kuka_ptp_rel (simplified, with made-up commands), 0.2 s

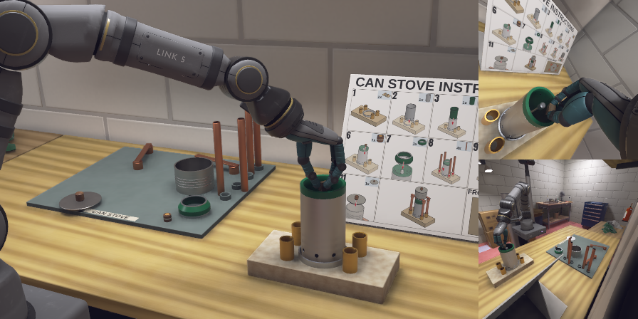R joints 14 22 -34 95 3 25 14, 444 -375 179, 5 -8 -100, 53 -84 9, 6, tips 12 28 104, 18 51 106, 3 42 104. Torso joints 525. Base. Camera -420 -670 573, 83 43 -36, 44 -90 -5

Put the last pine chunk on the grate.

PTP_REL {A1 -0.30, A2 0.01, A3 -0.14, A4 0.08, A5 -0.17, A6 -0.03, A7 0.31}
GRIP(0.0)
